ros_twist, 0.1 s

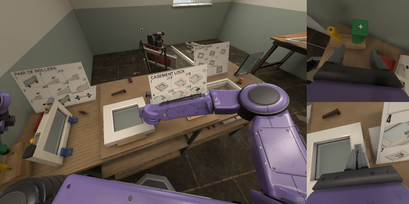R 501 117 982, 62 32 -71, 45 -89 -1, 8. L 211 707 1054, -36 43 -83, 77 63 -1, 74. Base. Head 8 49. Camera 127 11 1496, 65 9 -76, 14 -99 0

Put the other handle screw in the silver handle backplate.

right_twist: {linear: {x: -0.005, y: 0.000, z: -0.024}, angular: {x: 0.01, y: -0.04, z: 0.00}}
right_gripper: {position: 0.000}
left_twist: {linear: {x: 0.000, y: 0.000, z: 0.000}, angular: {x: 0.00, y: 0.00, z: 0.00}}
left_gripper: {position: 0.074}
cmd_vel: {linear: {x: 0.000, y: 0.000}, angular: {z: 0.00}}
head: {pan: 0.00, tilt: 0.00}
